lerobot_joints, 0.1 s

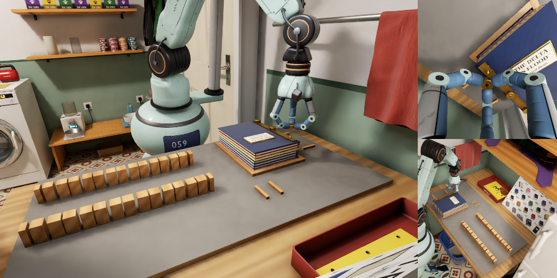R joints -29 21 110 -7 42 -165, 385 222 106, 0 0 -100, -94 -33 0, 15, tips 0 -16 131, 13 7 131, -13 7 131. Torso joints 256. Base. Camera 884 -243 363, -84 36 -40, 41 91 -4
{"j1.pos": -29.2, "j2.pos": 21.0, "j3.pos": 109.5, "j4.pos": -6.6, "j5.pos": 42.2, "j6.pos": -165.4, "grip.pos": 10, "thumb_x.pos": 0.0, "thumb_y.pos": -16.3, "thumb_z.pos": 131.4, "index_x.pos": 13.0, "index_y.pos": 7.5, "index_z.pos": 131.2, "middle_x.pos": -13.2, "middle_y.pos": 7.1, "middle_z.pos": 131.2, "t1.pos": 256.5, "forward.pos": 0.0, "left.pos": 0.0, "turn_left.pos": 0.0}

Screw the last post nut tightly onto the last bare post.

{"j1.pos": -29.2, "j2.pos": 20.9, "j3.pos": 109.7, "j4.pos": -6.5, "j5.pos": 42.0, "j6.pos": -165.7, "grip.pos": 0, "thumb_x.pos": 0.0, "thumb_y.pos": -12.9, "thumb_z.pos": 129.4, "index_x.pos": 8.1, "index_y.pos": 4.8, "index_z.pos": 128.1, "middle_x.pos": -8.0, "middle_y.pos": 4.6, "middle_z.pos": 128.0, "t1.pos": 256.5, "forward.pos": 0.1, "left.pos": 0.0, "turn_left.pos": 0.0}
